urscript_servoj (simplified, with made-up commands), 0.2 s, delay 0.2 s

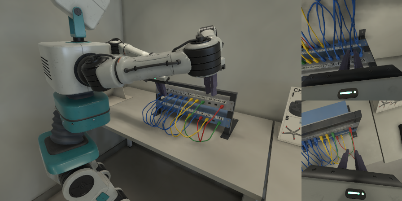R joints 110 58 -97 95 -89 89 -134, 534 -343 279, 25 -5 -97, -17 -99 0, 23. L joints 99 4 -102 89 -110 85 103, 535 -15 181, 48 14 -87, -26 96 1, 13. Torso joints 340. Base. Camera -152 -754 530, 58 73 -36, 78 -62 0
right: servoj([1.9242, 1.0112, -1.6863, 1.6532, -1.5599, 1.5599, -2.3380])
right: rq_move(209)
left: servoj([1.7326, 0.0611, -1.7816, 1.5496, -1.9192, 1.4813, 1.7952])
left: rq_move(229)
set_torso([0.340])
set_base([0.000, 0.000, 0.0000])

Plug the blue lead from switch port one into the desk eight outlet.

left: servoj([1.7298, 0.0661, -1.7851, 1.5486, -1.9263, 1.4742, 1.7924])
left: rq_move(255)
set_base([0.000, 0.000, -0.0001])
